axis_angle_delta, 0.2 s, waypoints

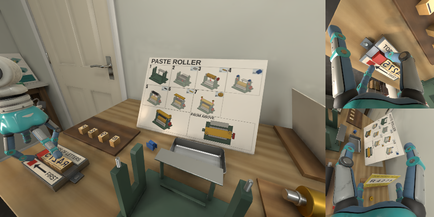R 419 -254 310, 48 74 -47, 83 -56 -5, 126, tips 0 -73 123, 72 0 123, 0 72 123, -72 0 123. L 283 439 41, -2 -12 -99, 100 -9 -1, 37, tips 0 25 123, 93 0 111, 0 -26 123, -94 0 111. Camera 162 32 294, 84 31 -44, 35 -94 0

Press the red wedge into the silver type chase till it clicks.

right position: 0.0 0.0 0.0
left position: 0.0 0.0 -0.7; rotation: 0.27 -0.93 -0.24 0.1; gripper: 2.9; thumb: 0.0 -0.5 0.0; index: 0.3 0.0 -0.3; middle: 0.0 0.5 0.0; ring: -0.3 0.0 -0.3
